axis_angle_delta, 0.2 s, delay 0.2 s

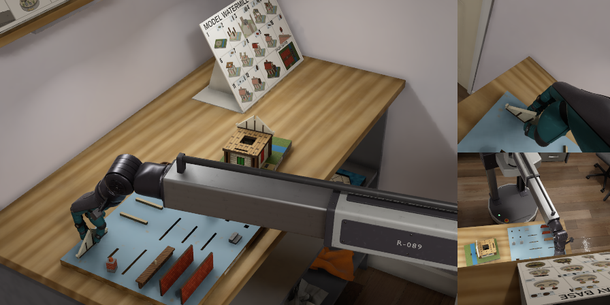R 954 -71 897, 0 0 -100, 96 -28 -1, 17, tips 15 31 122, 23 63 123, 6 63 123, -9 31 78, -18 32 70. Base. Camera 336 1049 1954, 20 -80 -56, -97 -24 -2

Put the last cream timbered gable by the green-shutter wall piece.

position: 0.0 0.0 0.0; gripper: 0.5; thumb: 0.0 0.6 0.0; index: 0.0 -0.6 -0.1; middle: 0.0 -0.7 0.0; ring: 0.0 0.0 -0.1; little: 0.0 0.0 0.0
base: 0.0 0.0 0.0
